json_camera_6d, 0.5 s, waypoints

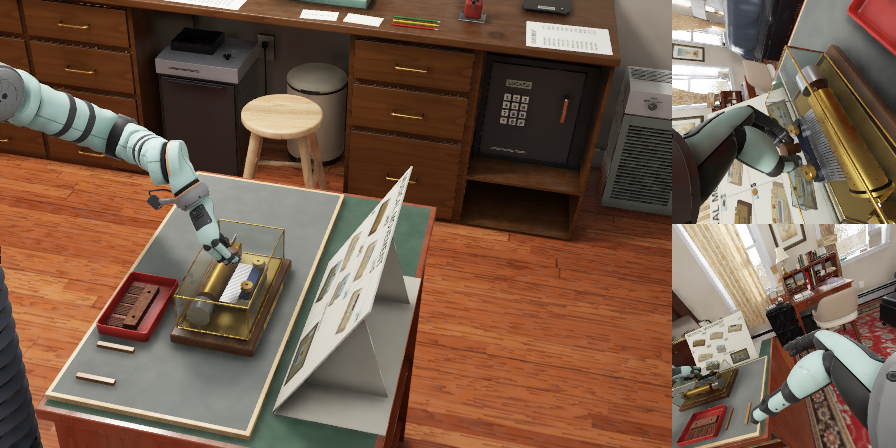R -560 165 1134, 49 -9 87, 80 45 -40, 81, tips 13 -10 103, 18 89 104, 3 90 105. L -193 56 1558, 52 54 66, -25 -64 72, 15, tips 13 -23 104, 18 -50 105, 3 -51 106. Base. Camera 1894, 4 -81 -58
{"right": {"position": [-0.560, 0.165, 1.134], "rotation": [0.350, -0.890, -0.293, 0.800, 0.447, -0.400], "gripper": 0.081, "thumb": [0.013, -0.010, 0.103], "index": [0.018, 0.089, 0.104], "middle": [0.003, 0.090, 0.105]}, "left": {"position": [-0.193, 0.056, 1.558], "rotation": [-0.820, 0.537, 0.197, -0.248, -0.644, 0.723], "gripper": 0.015, "thumb": [0.013, -0.023, 0.104], "index": [0.018, -0.050, 0.105], "middle": [0.003, -0.051, 0.106]}, "base": [0.000, 0.000, 0.000]}

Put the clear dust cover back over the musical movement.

{"right": {"position": [-0.560, 0.165, 1.134], "rotation": [0.349, -0.890, -0.294, 0.800, 0.446, -0.400], "gripper": 0.081, "thumb": [0.013, -0.010, 0.103], "index": [0.018, 0.089, 0.104], "middle": [0.003, 0.090, 0.105]}, "left": {"position": [-0.194, 0.060, 1.560], "rotation": [-0.825, 0.525, 0.211, -0.228, -0.650, 0.725], "gripper": 0.001, "thumb": [0.013, -0.034, 0.101], "index": [0.017, -0.043, 0.103], "middle": [0.004, -0.046, 0.104]}, "base": [0.000, 0.000, 0.000]}
